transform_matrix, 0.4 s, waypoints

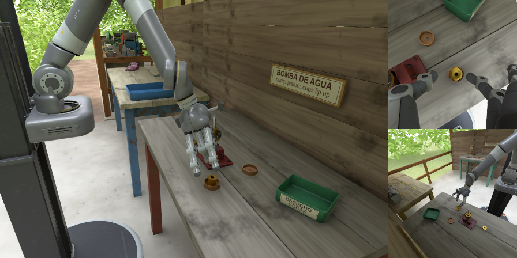R 515 -338 942, 37 -24 -90, -55 -83 0, 61, tips 0 -44 176, 30 116 164, 0 41 179, -30 116 164. Camera 184 -966 1334, 36 85 -40, 92 -38 1
matrix: 0.747 -0.555 0.368 0.515 -0.499 -0.832 -0.242 -0.338 0.440 -0.003 -0.898 0.942; gripper: 0.061; thumb: 0.000 -0.044 0.176; index: 0.030 0.116 0.164; middle: 0.000 0.041 0.179; ring: -0.030 0.116 0.164

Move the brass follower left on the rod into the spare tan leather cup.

matrix: 0.789 -0.463 0.403 0.543 -0.414 -0.886 -0.207 -0.285 0.453 -0.003 -0.892 1.021; thumb: 0.000 -0.043 0.176; index: 0.030 0.124 0.158; ring: -0.030 0.124 0.157
